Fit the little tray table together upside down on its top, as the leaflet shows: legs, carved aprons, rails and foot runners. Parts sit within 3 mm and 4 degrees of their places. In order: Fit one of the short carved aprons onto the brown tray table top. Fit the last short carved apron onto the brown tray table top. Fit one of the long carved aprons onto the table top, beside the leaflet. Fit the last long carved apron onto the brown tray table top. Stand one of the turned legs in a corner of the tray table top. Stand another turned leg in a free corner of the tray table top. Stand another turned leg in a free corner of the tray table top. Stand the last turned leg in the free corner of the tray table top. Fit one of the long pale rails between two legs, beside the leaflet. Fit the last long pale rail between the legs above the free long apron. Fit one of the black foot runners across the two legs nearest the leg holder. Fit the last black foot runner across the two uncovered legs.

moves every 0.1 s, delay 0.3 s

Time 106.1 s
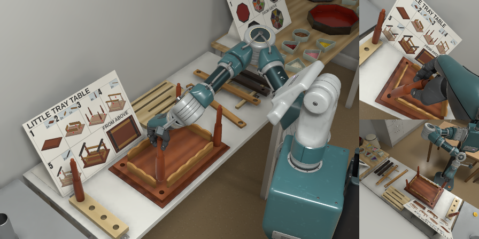C541 R484761513500600500425500566012t516532625i521559625m505560625r490540566l478539560e561695554

R501512499
R501515499
R502517499
R502518499e498506501
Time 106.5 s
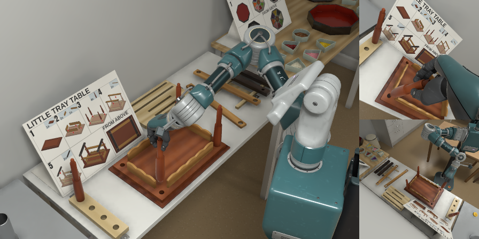C541 R484762513500600500425500566012t516532625i521559625m505560625r490540566l478539560e561695554

R501515499
R501511499
R501507499
hold
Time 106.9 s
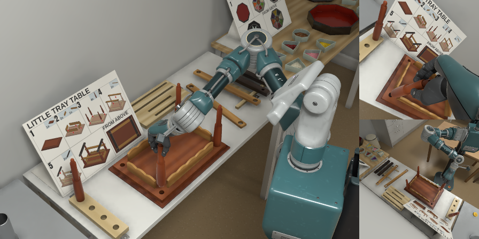C541 R484769513500600500425500566012t516532625i521559625m505560625r490540566l478539560e560698554

R500500499
hold
hold
hold
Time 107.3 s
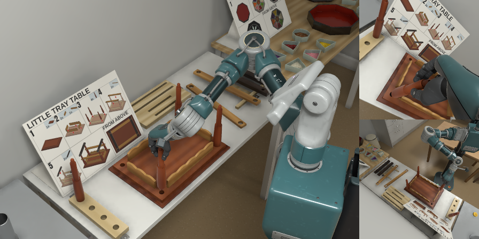C541 R484772513500600500425500566012t516532625i521559625m505560625r490540566l478539560e559699554

R501500499
R501501499
R501502498
R501502498
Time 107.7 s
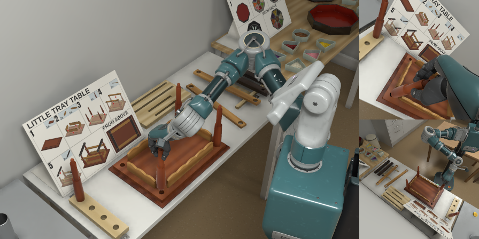C541 R484772513500600500425500566012t516532625i521559625m505560625r490540566l478539560e559700554

hold
hold
hold
R501502498
